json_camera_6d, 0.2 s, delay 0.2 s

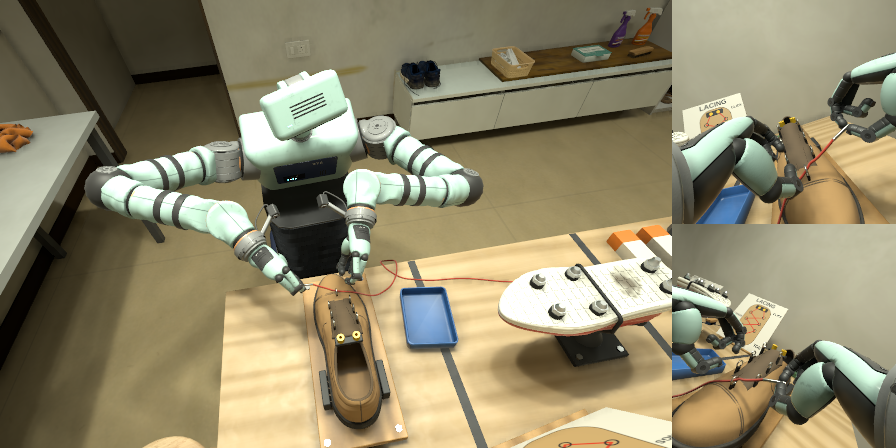R -63 125 673, 63 65 42, 32 27 -91, 0, tips 15 31 90, 16 44 91, 6 37 56. L 16 111 692, -34 92 21, -31 -32 90, 11, tips 14 -23 90, 14 -56 91, 6 -36 63. Base. Camera 705, -6 -67 -74
{"right": {"position": [-0.063, 0.125, 0.673], "rotation": [0.706, -0.707, 0.044, 0.325, 0.268, -0.907], "gripper": 0.000, "thumb": [0.015, 0.031, 0.090], "index": [0.016, 0.044, 0.091], "middle": [0.006, 0.037, 0.056]}, "left": {"position": [0.016, 0.111, 0.692], "rotation": [-0.890, -0.237, -0.389, -0.305, -0.322, 0.896], "gripper": 0.011, "thumb": [0.014, -0.023, 0.090], "index": [0.014, -0.056, 0.091], "middle": [0.006, -0.036, 0.063]}, "base": [0.000, 0.000, 0.000]}

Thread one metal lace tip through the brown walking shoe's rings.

{"right": {"position": [-0.151, 0.109, 0.650], "rotation": [0.754, -0.657, 0.022, 0.286, 0.298, -0.911], "gripper": 0.000, "thumb": [0.015, 0.033, 0.089], "index": [0.016, 0.042, 0.090], "middle": [0.006, 0.037, 0.056]}, "left": {"position": [0.016, 0.109, 0.684], "rotation": [-0.901, -0.189, -0.390, -0.302, -0.372, 0.878], "gripper": 0.011, "thumb": [0.015, -0.022, 0.090], "index": [0.014, -0.056, 0.091], "middle": [0.006, -0.036, 0.063]}, "base": [0.000, 0.000, 0.000]}
